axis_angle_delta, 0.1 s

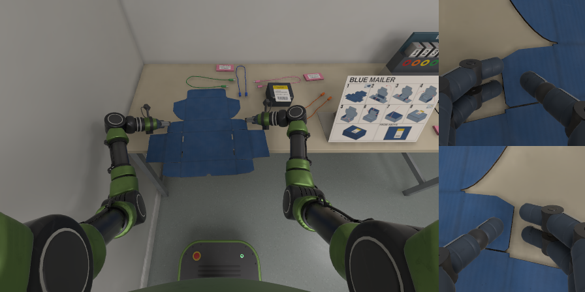R 707 -156 844, 56 37 -74, 26 -93 -27, 15, tips 0 -16 145, 12 15 146, -12 16 146. L 684 263 841, 59 -31 -74, -16 -95 27, 15, tips 0 16 146, 12 -16 147, -12 -16 146. Base. Head 0 58. Camera 103 0 1576, 53 0 -85, 0 -100 0

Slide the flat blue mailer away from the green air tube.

right position: 0.2 0.5 -0.7; gripper: 1.5; thumb: 0.0 0.0 0.0; index: 0.0 0.0 0.0; middle: 0.0 0.0 0.0
left position: 0.1 0.4 -0.6; gripper: 1.5; thumb: 0.0 0.0 0.0; index: 0.0 0.0 0.0; middle: 0.0 0.0 0.1
base: 0.0 0.0 0.0
